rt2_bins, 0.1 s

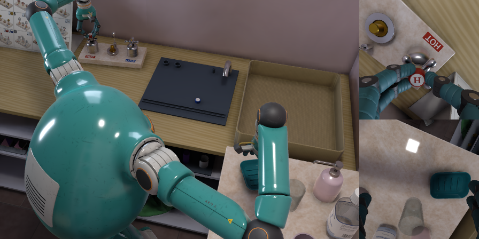R 303 -383 254, 0 1 -100, 50 87 0, 126, tips 0 -75 146, 12 74 147, -12 74 147. L 376 697 129, 0 -1 -100, -98 17 0, 13, tips 0 15 145, 12 -13 146, -12 -17 146. Base. Camera -314 -738 1187, 45 51 -73, 76 -65 1

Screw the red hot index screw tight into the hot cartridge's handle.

0 128 128 128 128 128 128 0 128 128 128 128 128 128 128 128 128 128 128 128 129 127 85 255 128 126 127 128 129 127 128 130 127 128 128 128
